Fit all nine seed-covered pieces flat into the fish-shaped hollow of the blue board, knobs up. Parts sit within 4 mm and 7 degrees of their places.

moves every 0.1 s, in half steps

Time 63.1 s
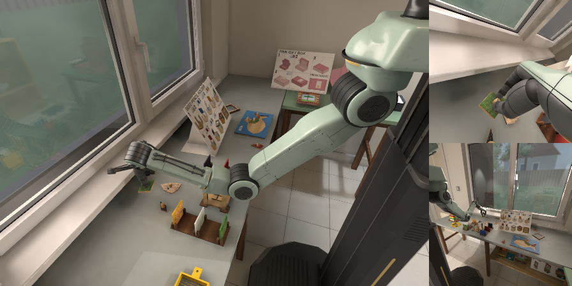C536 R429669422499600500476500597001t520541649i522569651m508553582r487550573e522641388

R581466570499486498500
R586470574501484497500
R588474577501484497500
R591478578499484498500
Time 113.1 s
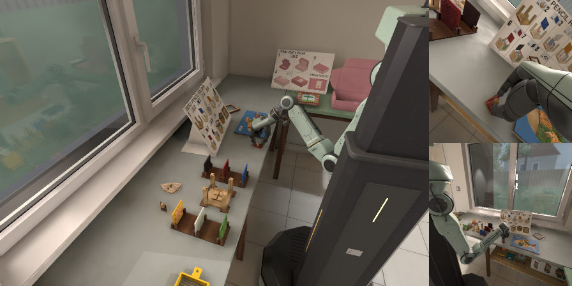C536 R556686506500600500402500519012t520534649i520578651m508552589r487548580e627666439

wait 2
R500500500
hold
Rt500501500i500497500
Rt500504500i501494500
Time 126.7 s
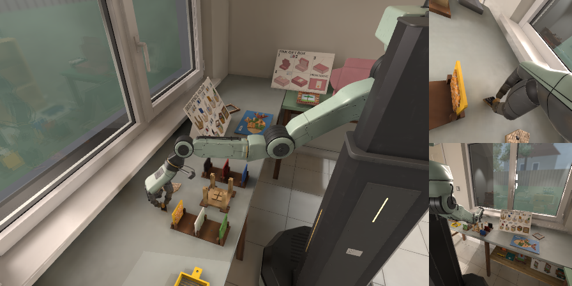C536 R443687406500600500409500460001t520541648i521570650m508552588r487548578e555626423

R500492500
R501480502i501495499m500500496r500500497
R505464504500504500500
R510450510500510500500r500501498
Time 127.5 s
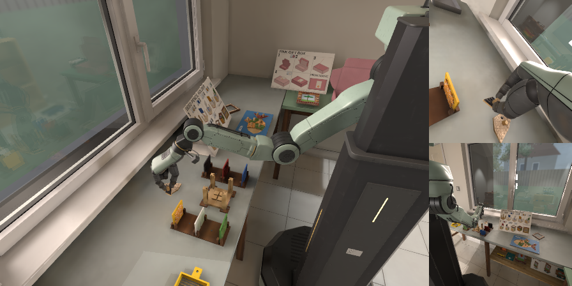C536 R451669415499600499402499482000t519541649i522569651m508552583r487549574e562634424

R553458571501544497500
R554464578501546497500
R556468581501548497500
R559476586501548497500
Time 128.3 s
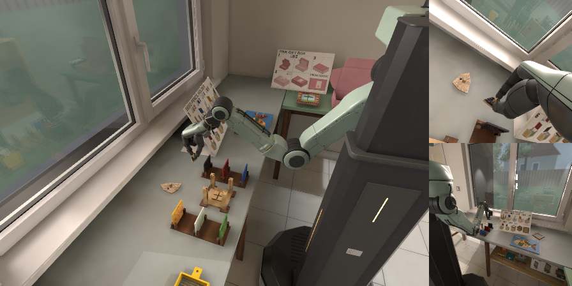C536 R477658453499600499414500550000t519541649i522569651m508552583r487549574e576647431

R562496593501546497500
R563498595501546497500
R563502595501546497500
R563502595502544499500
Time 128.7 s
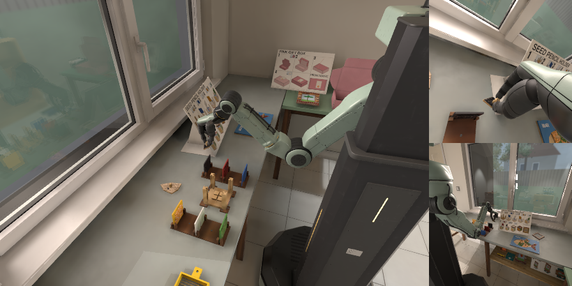C536 R490658473499600499436500577000t519541649i522569651m508552583r487549574e581650436

R563506595504544498500t502505499m500500499r500500499
R565508594501546497500
R565508594501546497500
R565510594501544497500
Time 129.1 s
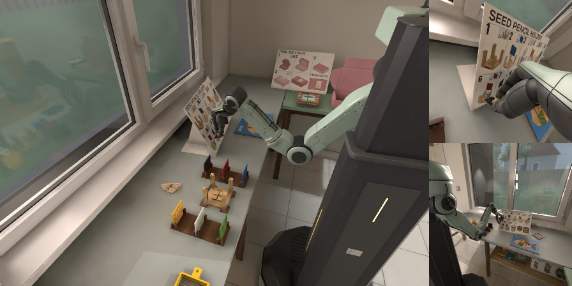C536 R505659494499600499465501594000t520541649i522569651m508552583r487549573e585651441

R565512594501544497500
R567512593502544499500
R567512593502544499500
R568516591501546497500
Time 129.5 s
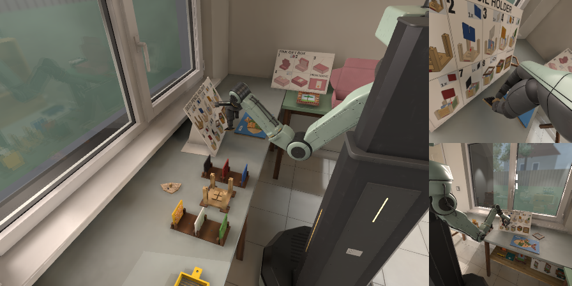C536 R519662514499600499498501600000t520541649i522569651m508552583r487549573e588651448

R568516591503546496500
R567516589504544498500
R568516586502546499500
R569516585502546499500
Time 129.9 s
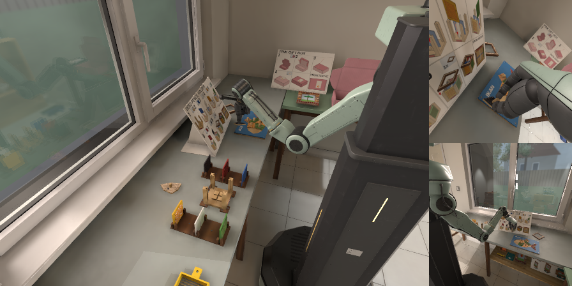C536 R534666533500600499533501595000t520541649i522569651m508552583r487549573e590649457

R569516585502546499500
R568518583502546499500
R568518579500546500500
R569518576500548500500
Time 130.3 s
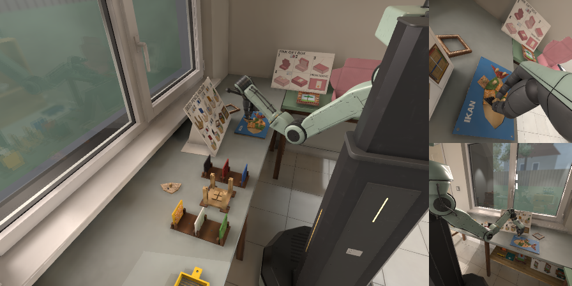C536 R550670551499600499564501577000t520541649i522569651m508552583r487549573e591644467

R570518574501548497500
R571518571501548497500
R566518567502546499500
R560520556502542499500
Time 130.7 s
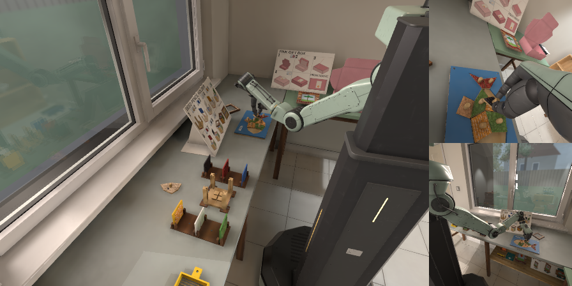C536 R565674566500600499587500549000t520541649i522569651m508552583r487549573e591636480

R550522541502536499500
R536526528502526499500
R520526516500516500500
R508524507
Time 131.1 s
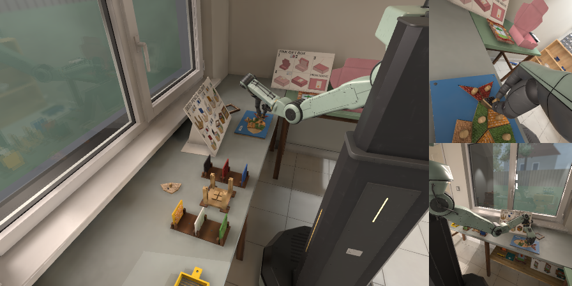C536 R571680572500600499594500533000t520541649i522569651m508552583r487549573e592631487

R501516502
hold
hold
Rt500504499
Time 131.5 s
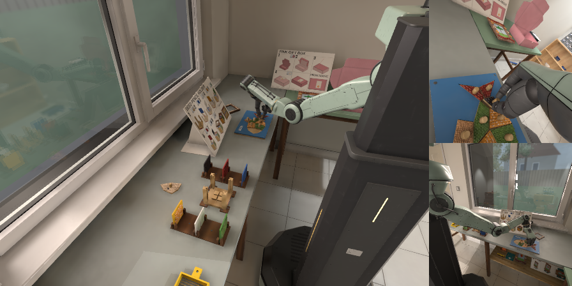C536 R571681572500600499594500533000t520541649i522569651m508552583r487549573e593631487

hold
R502502499502498499500
R505508497502496499500
R504512498500496500500
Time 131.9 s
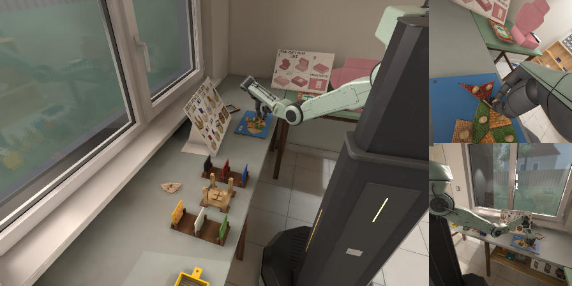C536 R572683572501600500594499535000t520541649i522569651m508552583r487549573e593632486

R500510500
R497506499
R497504499
R500506500
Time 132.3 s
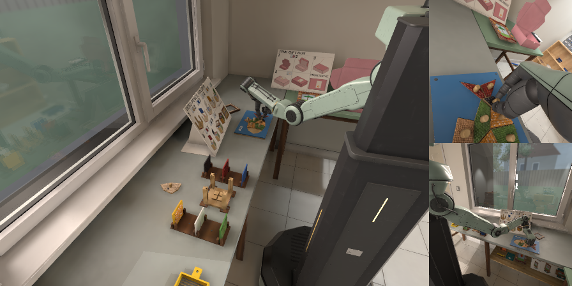C536 R572684572500600500593500536001t520541649i522569651m508552583r487549573e593632486

R500506500
R501508502
R501508502
R501504502
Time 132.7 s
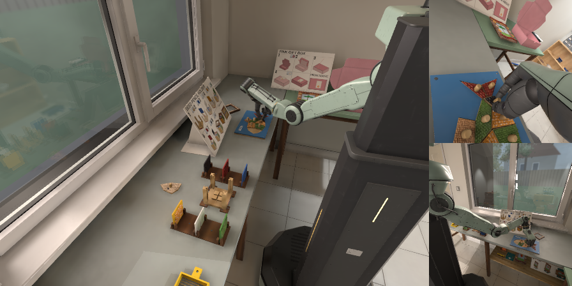C536 R572685572500600500593500536001t520541649i522569651m508552583r487549573e593632486

R500502500
hold
hold
hold
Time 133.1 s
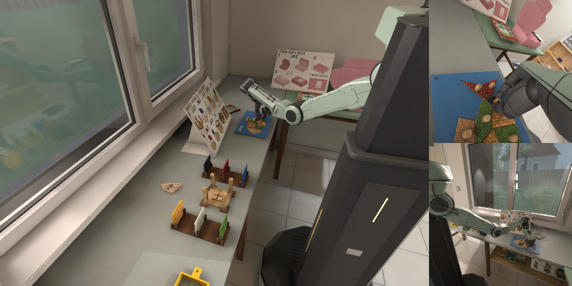C536 R572685572500600500593500536001t520541649i522569651m508552583r487549573e593632486

R500492500
R500484500
R500484500
R500488500
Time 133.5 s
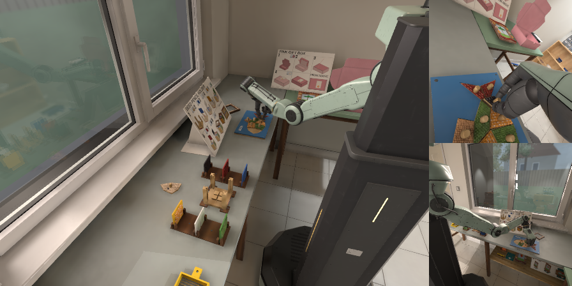C536 R572683572500600500593500536001t520541649i522569651m508552583r487549573e593632486

R500494500
hold
hold
R500504500500502500500
R499510498500504500500
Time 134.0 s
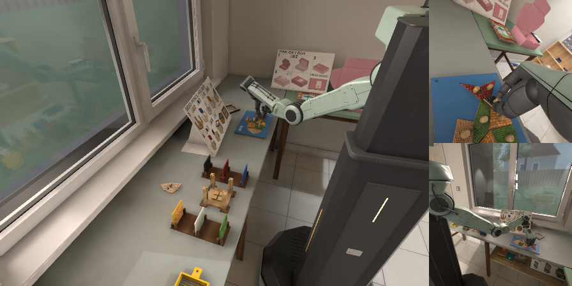C536 R572683572500600500594500535001t520541649i522569651m508552583r487549573e593632487

R499510498
R497506499
R497504499
R498504501
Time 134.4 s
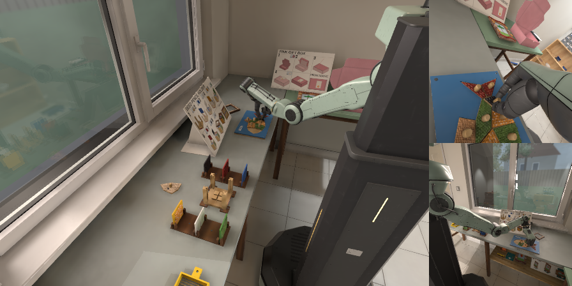C536 R571684572500600500594500534001t520541649i522569651m508552583r487549573e593631487

R498506501
R501506502
R501506502501500502500
R500508500
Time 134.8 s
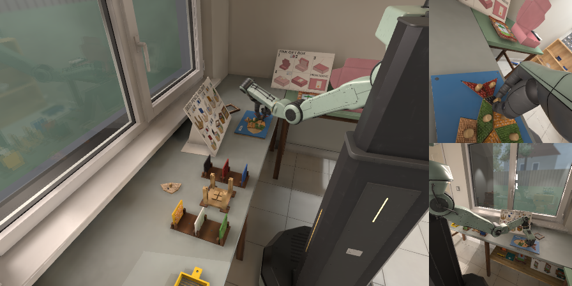C536 R571686572500600500594500534001t520541649i522569651m508552583r487549573e593631487

R500504500
hold
hold
R500496500
R500490500
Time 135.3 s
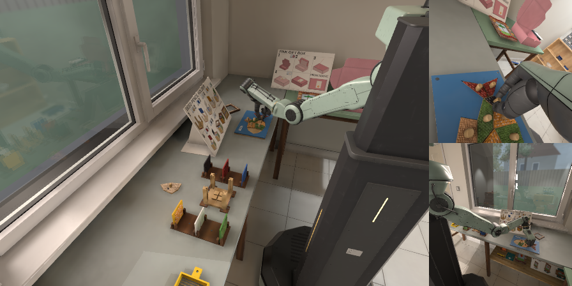C536 R571685572500600500594500534001t520541649i522569651m508552583r487549573e593631487

R500486500
R500486500
hold
hold
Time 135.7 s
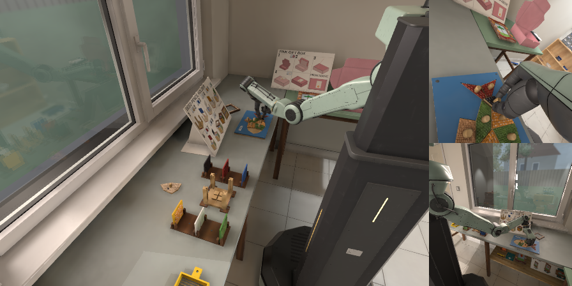C536 R571683572500600500594500534001t520541649i522569651m508552583r487549573e593631487

hold
R504502498
R505504497500502500500
R502506499
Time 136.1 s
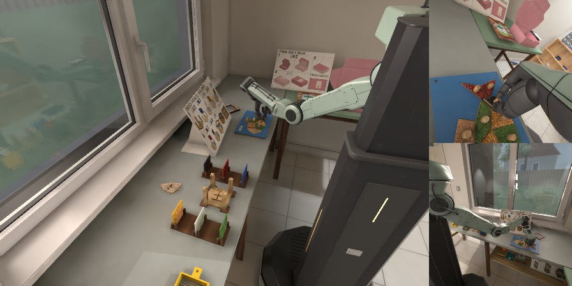C536 R571684572500600500594500533001t520541649i522569651m508552583r487549573e593632487

R498506501
R497506499
R499504498
R500504500
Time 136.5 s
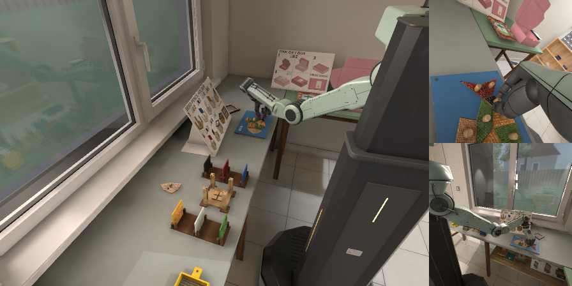C536 R571685572500600500594500533001t520541649i522569651m508552583r487549573e593631487

R501506502
R499506503
R499506503
hold
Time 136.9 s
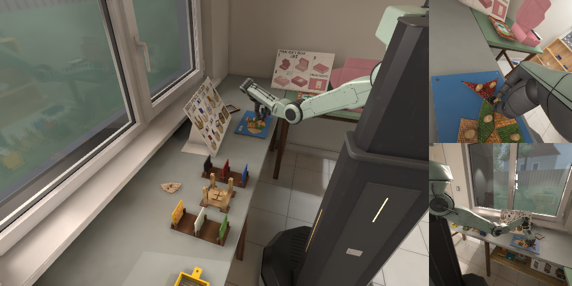C536 R571686572500600500594500533001t519541649i522569651m508552583r487549573e592631487

hold
R502498499
R502490499t502505499
R500486500
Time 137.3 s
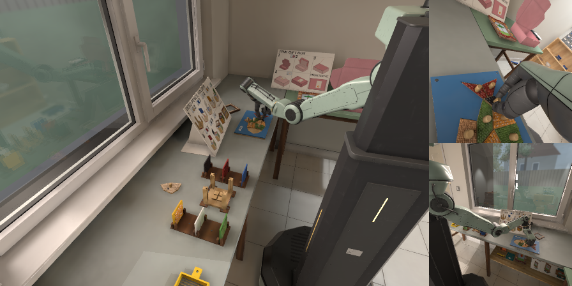C536 R571684572500600500594500533001t520541649i522569651m508552583r487549573e593631487

R500486500
hold
R500498500
hold
hold
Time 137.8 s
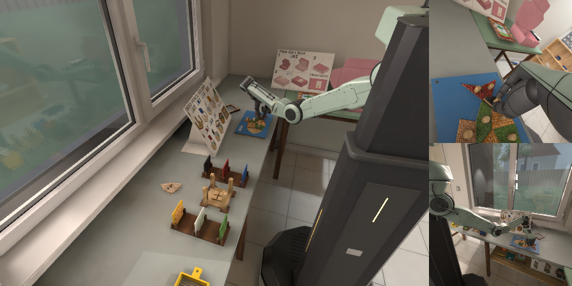C536 R571683572500600500594500533001t520541649i522569651m508552583r487549573e592631487

R503502496500498500500
R504504495500496500500
R501506497
R498506501
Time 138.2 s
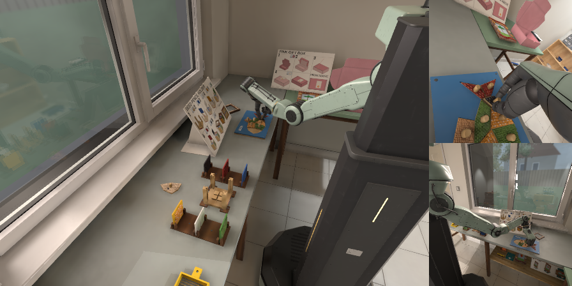C536 R571684572500600500594500535001t520541649i522569651m508552583r487549573e593632486

R497506499
R497504499
R500504500
R501504502
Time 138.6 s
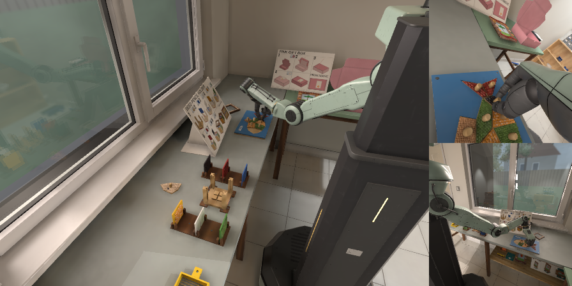C536 R571685572500600500594500535000t520541649i522569651m508552583r487549573e593632486

R501506502
R499506503
hold
hold
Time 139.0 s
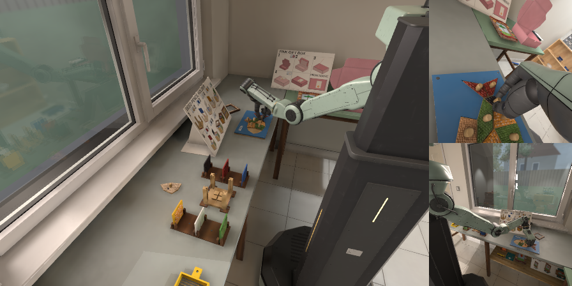C536 R571686572500600500594500535000t519541649i522569651m508552583r487549573e593631487

R500498500
R500490500
R500486500
R500486500
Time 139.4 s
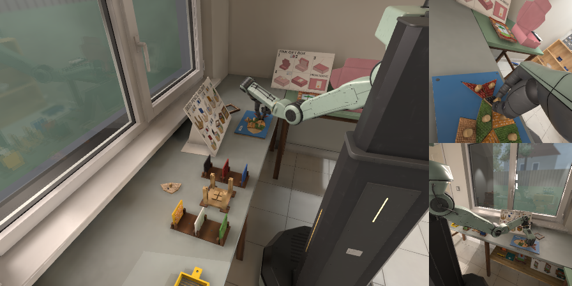C536 R571684572500600500594500535000t520541649i522569651m508552583r487549573e593632487

hold
R500496500
hold
hold
R504502498
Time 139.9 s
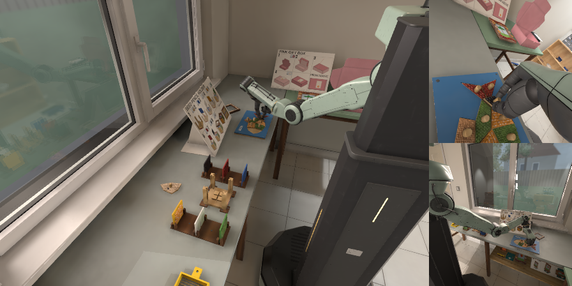C536 R571683572500600500594500535000t520541649i522569651m508552583r487549573e593631487

R505504497
R502504499
R498504501
R497506499
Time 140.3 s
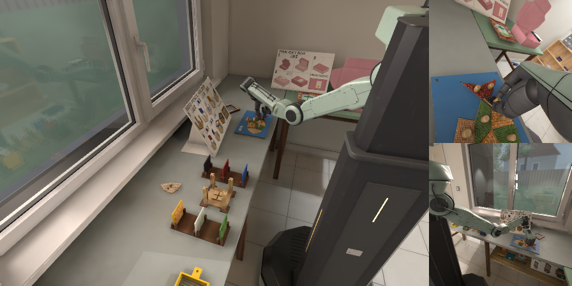C536 R571684572500600500594500535000t520541649i522569651m508552583r487549573e593632486

hold
R500504500
R501506502
R501506502
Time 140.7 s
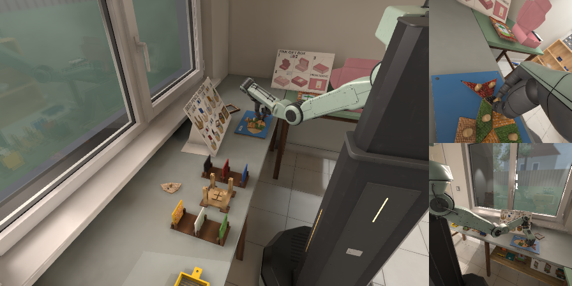C536 R571685572500600500594500535000t520541649i522569651m508552583r487549573e593632486

R499506503
hold
hold
Rt501504499i500497499
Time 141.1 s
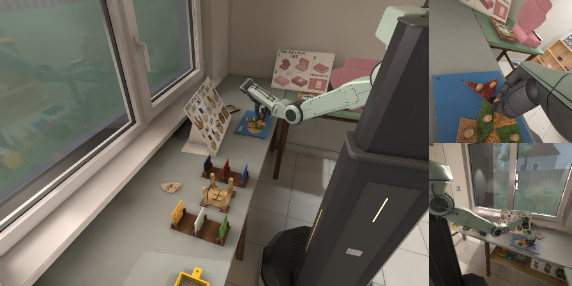C536 R571686572500600500594500535000t520541649i522569651m508552583r487549573e593631487

Rt500501500i500499500
Rt500499500i500501500
hold
Rt500498500
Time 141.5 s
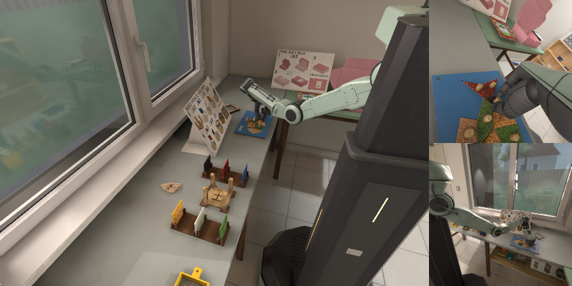C536 R571686572500600500594500535001t519541649i522571651m508552583r487549573e593631487

Rt500498500i500501500
Rt500496500i500503500
Rt500492500i499508499m500500502r500500502
Rt500490500m500500503r500499504
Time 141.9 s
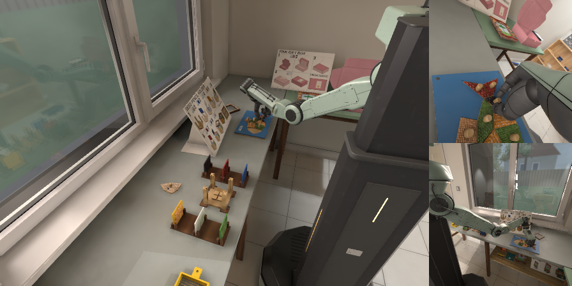C536 R571686572500600500594500535008t519537648i521575650m508552583r487549574e593632487

Rt500490500i499505499r500499505
Rt500493500i499501500m500500503r500499504
Rm500500503r500500503
hold
Rt500499500m500500503
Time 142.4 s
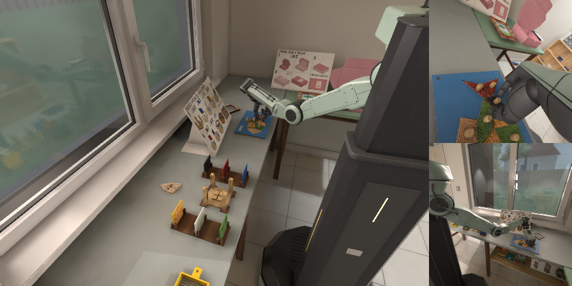C536 R571686572500600500594500535016t519530648i520578650m508552588r487548579e593632487

Rt500500501
Rt500501501
hold
Rt500502500
R502500499
R502490499t500503500
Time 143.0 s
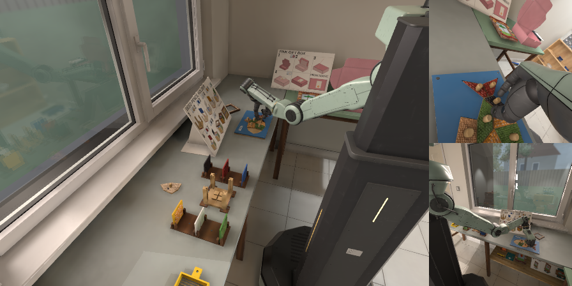C536 R571685572500600500594500535014t519531649i520578650m508552590r487548580e593632486

R499478498
R489462492499492498500t500502500
R475452484499484498500t500502500
R454460466500470500500
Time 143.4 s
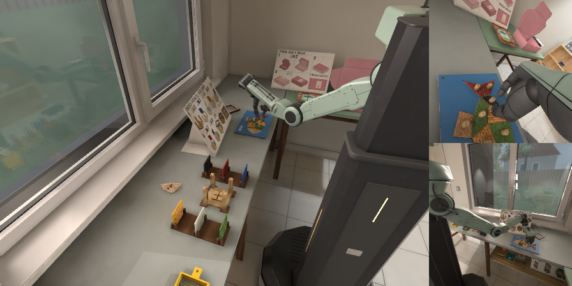C536 R567677570500600500590500543012t520534649i520578650m508552590r487548580e592633485

R435474447500458500500
R426482431500454500500
R424482423500454500500
R424484419500454500500
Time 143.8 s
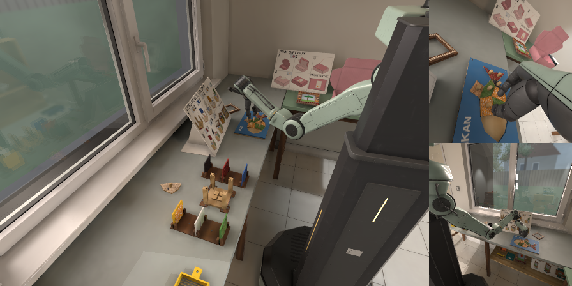C536 R551672554500600501570499572011t520535649i520578650m508552590r487548580e590641472

R423484414498456501500
R424486411498460501500
R425486409498462501500
R426484406497462499500
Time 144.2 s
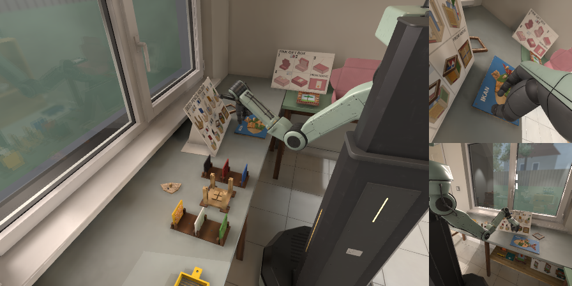C536 R534669534500600500544500590011t520535649i520578650m508552590r487548580e588647460

R425484404499464498500
R425484404498466501500
R426486402498468501500
R427486401498468501500
